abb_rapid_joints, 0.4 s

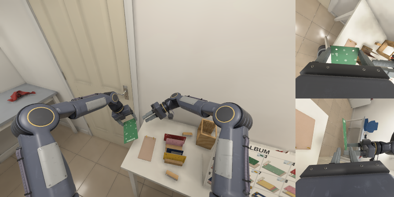R joints 5 54 19 68 26 70 -16, 551 13 236, -21 84 -51, -12 49 86, 26. L joints 13 44 28 79 -22 57 -152, 571 125 188, 8 -36 -93, 17 -91 37, 89. Torso joints 567. Base. Camera 61 1 774, 79 0 -61, 0 -100 0
T_ROB_R: MoveAbsJ [5.3,54.4,18.6,68.3,26.0,69.8,-15.8], vmax, fine, tool0;
T_ROB_R: g_MoveTo 25.8;
T_ROB_L: MoveAbsJ [13.4,44.4,28.1,79.1,-22.1,57.3,-152.2], vmax, fine, tool0;
T_ROB_L: g_MoveTo 89.3;
Set_torso [566.9];
Set_base [0.0,0.0,0.0];

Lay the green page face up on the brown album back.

T_ROB_R: MoveAbsJ [7.9,44.9,9.6,70.2,14.5,74.3,-13.8], vmax, fine, tool0;
T_ROB_R: g_MoveTo 31.8;
T_ROB_L: MoveAbsJ [-2.6,55.2,21.9,76.8,-34.7,58.2,-148.6], vmax, fine, tool0;
T_ROB_L: g_MoveTo 70.0;
Set_base [-0.1,0.0,0.0];
